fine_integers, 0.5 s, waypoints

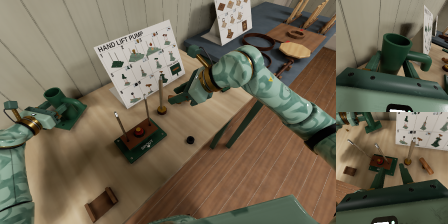R 477 -109 234, 40 58 -71, 82 -57 0, 40. L 636 329 130, 89 -41 -19, -42 -91 0, 58. Base. Head -12 52. Camera 151 -14 583, 60 -13 -79, -21 -98 0
47733,-10911,23444,-23195,-12144,-9517,3990,63606,32873,13013,21845,-4853,17977,5787,0,0,0,-2105,9076

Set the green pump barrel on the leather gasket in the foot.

47567,-10988,23481,-23186,-12144,-9544,3990,59157,24599,22692,20484,-6445,17152,4781,-10,-7,-3,-2097,9077
